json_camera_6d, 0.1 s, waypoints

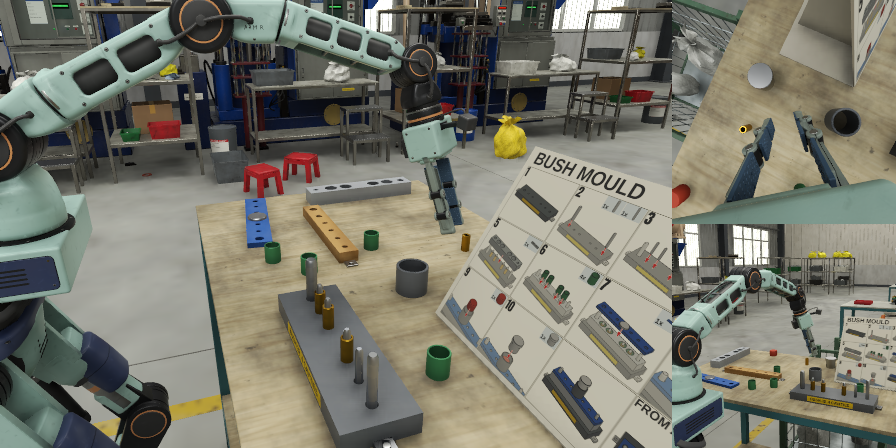R 212 -11 882, 28 94 21, -51 33 -79, 37. Base. Camera 431, -1 -93 -38
{"arm": {"position": [0.212, -0.011, 0.882], "rotation": [0.811, -0.120, -0.573, -0.511, 0.332, -0.793], "gripper": 0.037}, "base": [0.000, 0.000, 0.000]}

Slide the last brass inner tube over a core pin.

{"arm": {"position": [0.237, -0.023, 0.920], "rotation": [0.859, -0.218, -0.463, -0.370, 0.359, -0.857], "gripper": 0.037}, "base": [0.000, 0.000, 0.000]}
